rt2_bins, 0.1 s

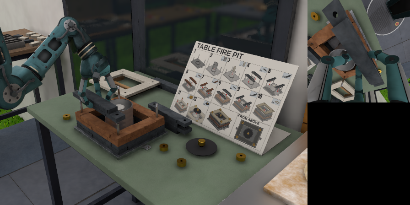R 387 -50 155, 6 0 -100, -36 93 -2, 40, tips 0 -24 151, 31 18 153, -21 12 150. Base. Camera -245 -785 603, 70 56 -44, 62 -79 -2

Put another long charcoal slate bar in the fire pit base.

0 128 129 127 127 131 128 212 128 128 128 128 128 128 128 128 128 128 128 128
